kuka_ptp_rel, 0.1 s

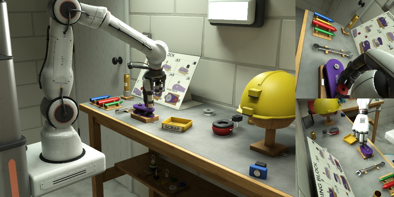R joints 13 1 120 28 60 -109, 532 27 85, 1 -1 -100, 59 81 0, 21, tips 21 45 176, 34 88 178, 9 88 178, -14 61 79, -31 59 72. Torso joints 457. Base. Camera -511 -1127 533, 64 72 -26, 74 -67 -1

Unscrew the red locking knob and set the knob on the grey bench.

PTP_REL {A1 -0.16, A2 3.70, A3 -4.53, A4 -4.81, A5 8.20, A6 -9.76}
GRIP(5.8)
